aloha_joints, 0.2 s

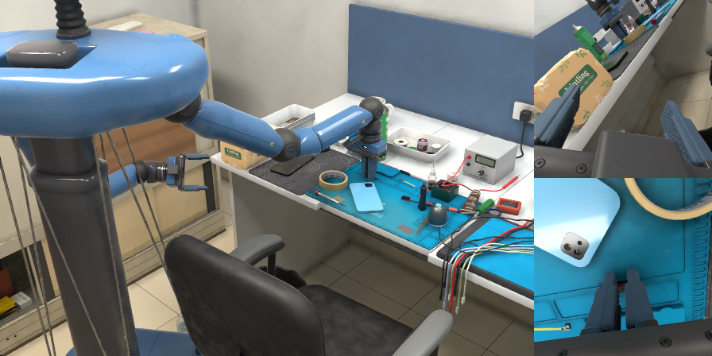R joints 47 49 52 0 -101 -13, 498 -669 768, 1 0 -100, 56 83 0, 12. L joints -19 7 78 93 -67 -146, 468 -134 760, 7 -100 2, -64 -6 -77, 94. Torso joints 515. Base. Camera -1325 -737 1774, 85 19 -49, 19 -98 -4
[-0.330, 0.121, 1.354, 1.630, -1.174, -2.556, 1.00, 0.826, 0.848, 0.916, 0.002, -1.757, -0.229, 0.13, 0.515, 0.000, 0.000, 0.000]

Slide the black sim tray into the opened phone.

[-0.330, 0.122, 1.354, 1.630, -1.173, -2.556, 1.00, 0.826, 0.849, 0.913, 0.003, -1.755, -0.229, 0.16, 0.515, 0.000, 0.000, 0.000]
